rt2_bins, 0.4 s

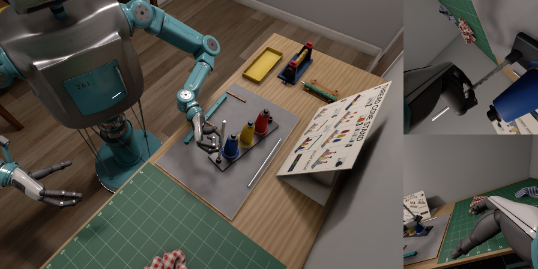R 447 -205 209, 10 86 -50, 99 -12 0, 96, tips 15 -12 123, 21 106 124, 4 106 125. L 586 241 151, 87 49 -6, -49 87 -1, 0, tips 15 -37 105, 19 -55 108, 6 -45 62. Base. Camera 878 -73 860, -44 33 -84, 59 81 1

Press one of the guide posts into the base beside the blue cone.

0 128 128 128 128 128 128 0 128 128 128 128 128 128 128 128 128 128 128 140 128 128 128 255 128 128 128 128 128 128 128 128 128 128 128 128
